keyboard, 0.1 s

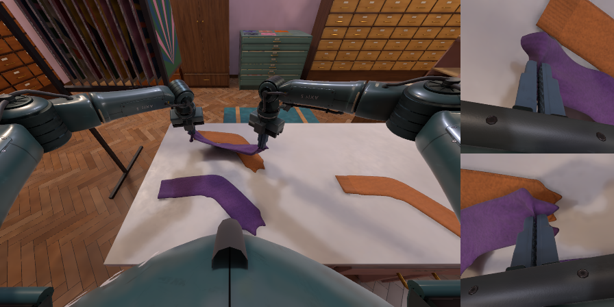R 120 389 436, 0 100 -1, 72 -1 -70, 2. L -160 387 518, -7 92 38, 98 0 19, 4. Base. Head 0 45. Camera 1295, 0 71 71, 100 0 0

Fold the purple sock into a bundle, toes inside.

R> a6 f2 s23 z2 L> a5 f1 s21
